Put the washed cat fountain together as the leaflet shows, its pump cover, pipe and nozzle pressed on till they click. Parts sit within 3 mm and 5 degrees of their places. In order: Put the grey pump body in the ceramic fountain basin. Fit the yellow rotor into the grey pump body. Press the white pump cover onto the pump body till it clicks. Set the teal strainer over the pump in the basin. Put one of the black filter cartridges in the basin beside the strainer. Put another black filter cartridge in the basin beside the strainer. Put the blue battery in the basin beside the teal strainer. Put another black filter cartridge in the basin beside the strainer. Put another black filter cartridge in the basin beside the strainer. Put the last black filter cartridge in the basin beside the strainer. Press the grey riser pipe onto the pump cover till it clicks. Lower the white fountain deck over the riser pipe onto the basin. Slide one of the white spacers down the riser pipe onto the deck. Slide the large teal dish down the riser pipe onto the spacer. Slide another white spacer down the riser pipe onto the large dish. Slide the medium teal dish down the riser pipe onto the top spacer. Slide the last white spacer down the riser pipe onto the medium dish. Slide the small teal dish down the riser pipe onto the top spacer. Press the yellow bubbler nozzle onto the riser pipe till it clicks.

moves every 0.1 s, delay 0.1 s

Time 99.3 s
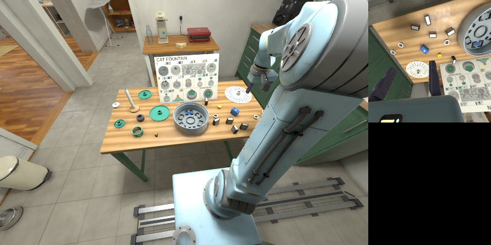C553 R574593365499600500401499488072e547517291

hold
B500505500
B500516500
B500531500
B500543500
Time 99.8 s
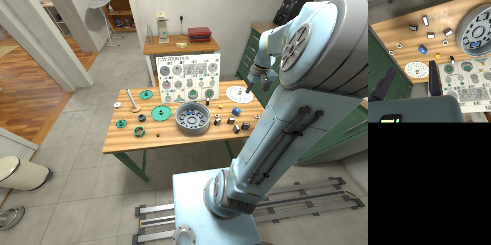C553 R573593365499600500401499488072e547518291

B500551500
B500554500
B500551500
B500542500
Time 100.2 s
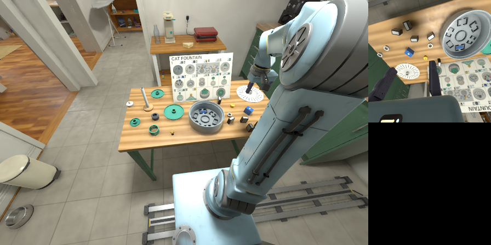C553 R574593365499600500401499488072e548517291

B500529499
B500513499
hold
hold
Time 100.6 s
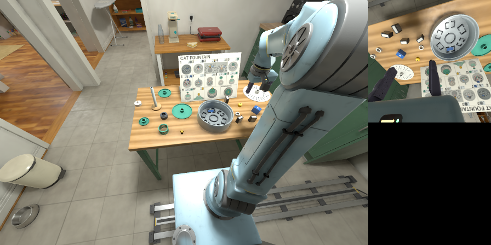C553 R574593365499600500401499488072e547517291

hold
hold
hold
R492502500499497500500
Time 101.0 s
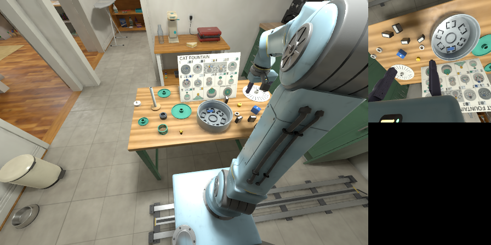C553 R573593365499600500401499488072e547517291

R482505501498494500487
R468509502496490499500
R457513502494486498500
R448515502493482497500
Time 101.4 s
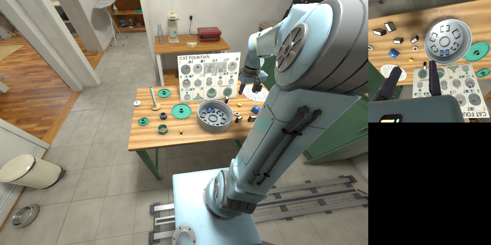C553 R560597366501600494404500473059e545518292

R445516502493481497500
R443516503493481497500
R444516503493481497500
R444517503494481496500
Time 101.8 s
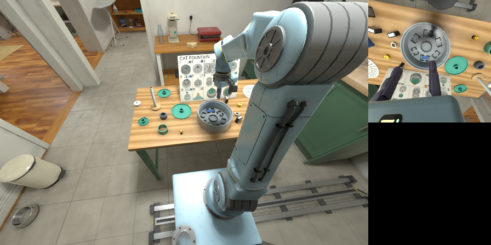C553 R535604367509598485416499446059e539520300

R444517504494481495500
R445516504494481495500
R446516505495481495500
R445517504496481494500
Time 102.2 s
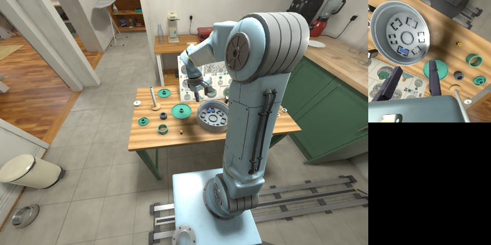C553 R511611369522596481435500424059e529525311

R446517505496481494500
R447518505496481494500
R450519505497483494500
R451520505498483494500
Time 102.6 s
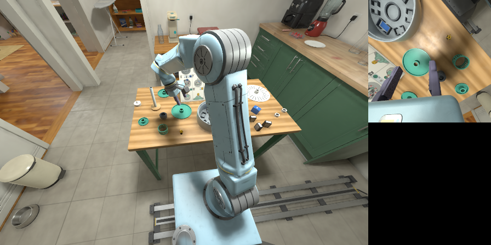C553 R487619370536592483459500409059e514534321

R452522505498483494500
R456525505498485494500
R463527505499487495500
R474528503500490496500
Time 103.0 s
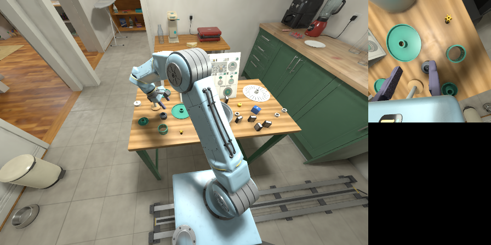C553 R468630373547588491481500402059e498547328

R484528502500494498500
R493522501
R498514501
R500507500
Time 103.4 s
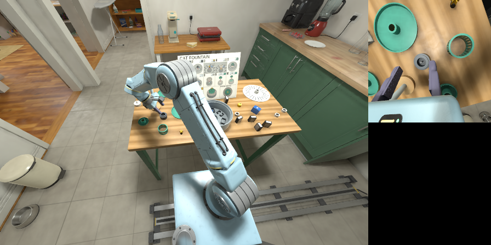C553 R464640373550587493486500401059e493553331

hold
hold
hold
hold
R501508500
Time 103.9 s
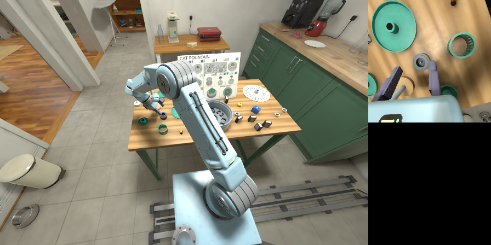C553 R464640373549587493486500401059e493553331

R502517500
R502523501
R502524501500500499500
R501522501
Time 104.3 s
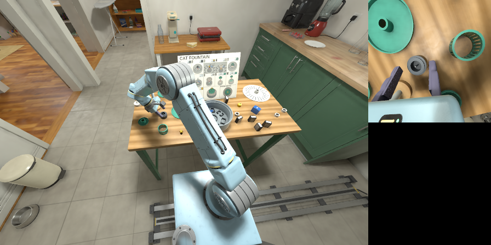C553 R465650374550586493486500401059e491558334

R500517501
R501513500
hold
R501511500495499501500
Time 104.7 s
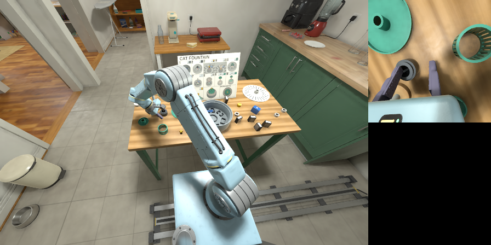C553 R464652374551586497486505401058e489559334

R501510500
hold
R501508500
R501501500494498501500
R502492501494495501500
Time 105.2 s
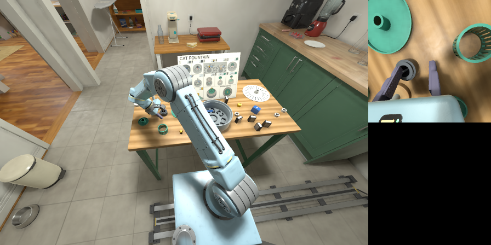C553 R465651374551586497487504401059e490559333

R505484505494486502500
R507480509495478501500
R507484512495474500500
R507490513496473500500
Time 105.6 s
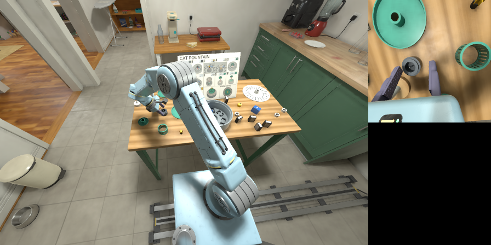C553 R467644377550586505516497401059e494553332

R506497511498478500500
R503504507498485500500
R501510504499493500500
R501512501500498500500
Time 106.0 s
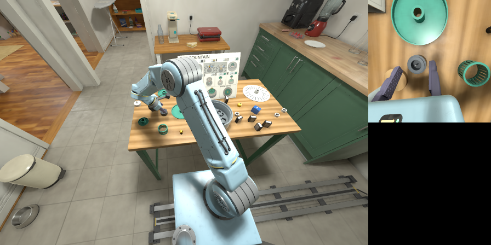C553 R469645381547587514539494408059e496552332

R500508500
R500503500
hold
hold
hold
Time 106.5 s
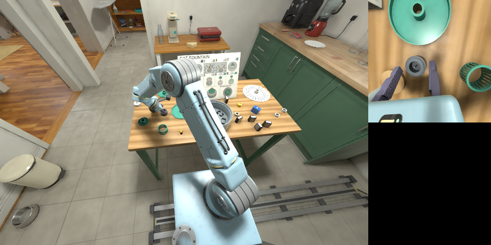C553 R469648381547587515539494408059e496553333

R499506503503501501500
R497511506505501501500
R498515505504501501500
R499514502
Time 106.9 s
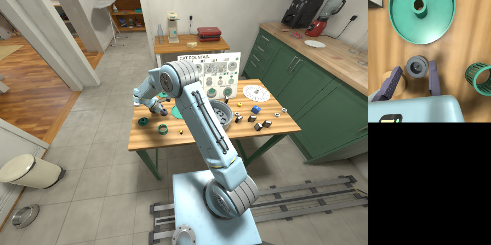C553 R468652383547587518538499407059e494555333

R500509501
hold
R500500500
hold
R500500500500500500479
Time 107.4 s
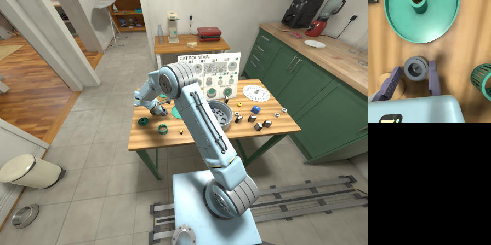C553 R468654383546587519538500407059e494556334

hold
hold
hold
hold
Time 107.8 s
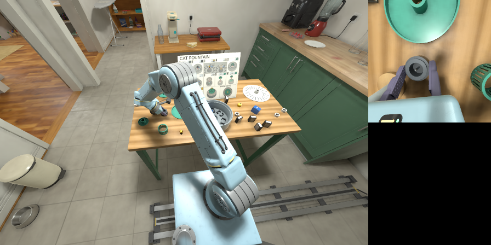C553 R468654383546587519538500407047e494556334

hold
hold
hold
R501492500
R504483499
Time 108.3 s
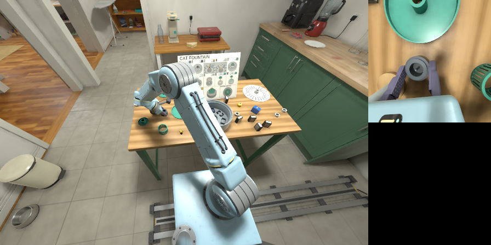C553 R468653383546587519538500407047e494555334

R516473497500502500500
R531468495500503499500e526473489
R544469493500504500500
R551474491500505500500
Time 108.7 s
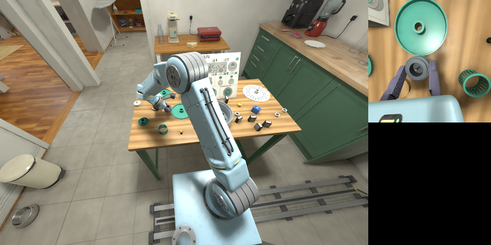C553 R480640381547587517534500406047e504544329

R556479490499506500500
R558482490499506499500
R558484491500505499500
R558484490500505500500
